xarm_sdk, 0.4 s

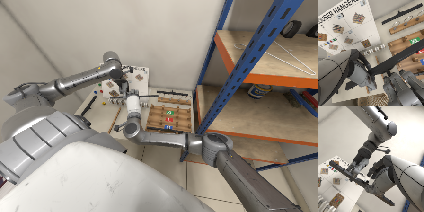R 399 407 1127, 62 51 -59, 45 38 81, 26, tips 15 30 134, 25 72 136, 7 72 135, -11 72 131. L 400 473 1091, -43 -38 -82, -63 -53 57, 6, tips 17 -36 121, 19 -67 123, 7 -48 68, -11 -47 60. Base. Head 33 51. Camera 119 47 1594, 53 34 -78, 55 -84 0
right.set_servo_cartesian([399.3, 407.3, 1126.5, 126.1, 0.4, 129.7])
right.set_gripper_position(215)
right.move_thumb(15.1, 29.6, 133.9)
right.move_index(25.3, 72.0, 135.6)
right.move_middle(6.6, 72.0, 135.0)
right.move_ring(-11.0, 72.0, 131.1)
left.set_servo_cartesian([400.4, 473.2, 1090.7, 145.0, -0.5, -49.6])
left.set_gripper_position(47)
left.move_thumb(17.3, -35.8, 121.5)
left.move_index(19.4, -67.0, 123.3)
left.move_middle(6.7, -48.4, 67.8)
left.move_ring(-10.8, -46.8, 60.4)
base.move(0.0, 0.0, 0.0)
head.move(33.1, 50.9)

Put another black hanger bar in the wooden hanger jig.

right.set_servo_cartesian([398.4, 407.2, 1126.9, 126.1, 0.4, 129.7])
right.set_gripper_position(213)
right.move_thumb(15.5, 29.7, 133.9)
left.set_servo_cartesian([375.6, 455.1, 1108.6, 145.8, -1.2, -46.6])
left.set_gripper_position(0)
left.move_thumb(20.3, -60.8, 111.5)
left.move_index(23.5, -41.9, 108.4)
left.move_middle(6.7, -48.2, 67.5)
base.move(0.1, 0.0, 0.0)
